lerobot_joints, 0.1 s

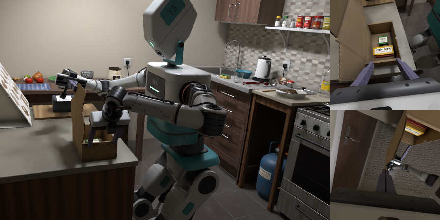R joints 60 41 -49 94 141 -52 105, 492 -5 1091, 0 100 0, -98 0 -20, 2. L joints 94 68 -88 108 121 -72 -52, 428 189 933, 1 -59 -81, -100 -2 1, 84. Torso joints 279. Base. Camera 697 1237 1385, -43 -86 -28, -90 42 9
{"right_j1.pos": 60.2, "right_j2.pos": 41.3, "right_j3.pos": -48.9, "right_j4.pos": 94.3, "right_j5.pos": 141.1, "right_j6.pos": -52.3, "right_j7.pos": 104.8, "right_grip.pos": 1, "left_j1.pos": 93.6, "left_j2.pos": 67.6, "left_j3.pos": -87.5, "left_j4.pos": 107.8, "left_j5.pos": 121.1, "left_j6.pos": -71.7, "left_j7.pos": -51.6, "left_grip.pos": 65, "t1.pos": 278.9, "forward.pos": 0.0, "left.pos": 0.0, "turn_left.pos": 0.0}

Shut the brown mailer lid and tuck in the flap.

{"right_j1.pos": 54.4, "right_j2.pos": 39.9, "right_j3.pos": -42.5, "right_j4.pos": 97.3, "right_j5.pos": 135.5, "right_j6.pos": -54.0, "right_j7.pos": 82.9, "right_grip.pos": 0, "left_j1.pos": 93.4, "left_j2.pos": 67.5, "left_j3.pos": -88.1, "left_j4.pos": 108.5, "left_j5.pos": 119.6, "left_j6.pos": -71.2, "left_j7.pos": -51.2, "left_grip.pos": 66, "t1.pos": 278.1, "forward.pos": 0.0, "left.pos": 0.1, "turn_left.pos": 0.0}
